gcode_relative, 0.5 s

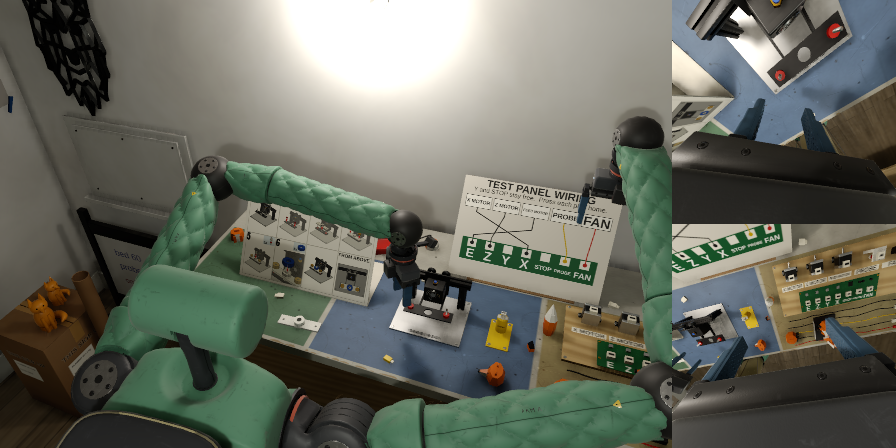R 638 -716 364, 0 0 -100, -12 -99 0, 110. L 543 -274 137, 0 -1 -100, -85 -53 0, 52. Base. Camera -412 -417 1078, 76 25 -60, 27 -96 -5

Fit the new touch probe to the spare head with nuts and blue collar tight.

T1 G91 G1 X-0.2 Y0.0 Z0.1
T2 G91 G1 X-17.7 Y113.2 Z-7.7 A0.0 B0.1 C-11.8 S52.0
